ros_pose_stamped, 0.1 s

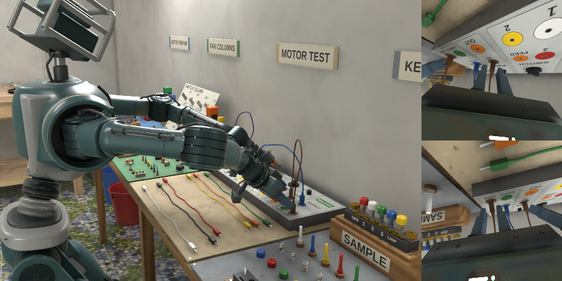R 584 -260 74, 71 1 -71, -2 100 0, 22. L 642 -144 74, 55 -45 -71, 65 76 2, 22. Base. Camera -62 -1224 572, 38 89 -26, 92 -40 -1
right_pose: {position: {x: 0.5841, y: -0.2597, z: 0.0741}, orientation: {x: -0.008, y: 0.923, z: 0.001, w: 0.384}}
right_gripper: {position: 0.0218}
left_pose: {position: {x: 0.6417, y: -0.1441, z: 0.0740}, orientation: {x: 0.322, y: 0.866, z: -0.125, w: 0.362}}
left_gripper: {position: 0.0218}
base: {forward: 0.0000, left: 0.0000, turn_left: 0.000}

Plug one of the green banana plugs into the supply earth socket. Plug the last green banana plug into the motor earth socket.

right_pose: {position: {x: 0.5647, y: -0.2581, z: 0.0877}, orientation: {x: -0.053, y: 0.935, z: -0.017, w: 0.350}}
left_pose: {position: {x: 0.6126, y: -0.1152, z: 0.0870}, orientation: {x: 0.352, y: 0.871, z: -0.102, w: 0.327}}
base: {forward: -0.0001, left: 0.0000, turn_left: 0.000}
